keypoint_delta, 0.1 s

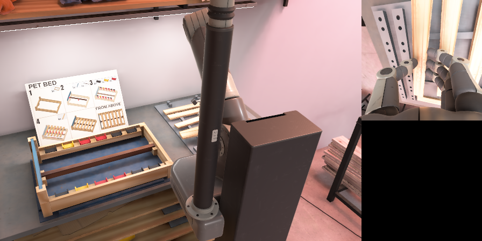R 174 846 1274, 7 98 -18, -35 20 92, 19, tips 0 -22 175, 30 21 177, 0 21 177, -30 21 177. Base. Camera 919, 2 54 84, 100 -3 0

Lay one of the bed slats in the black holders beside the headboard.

R464481483489503509504498483t500511496i500494498m500495498r500494498 B500500500
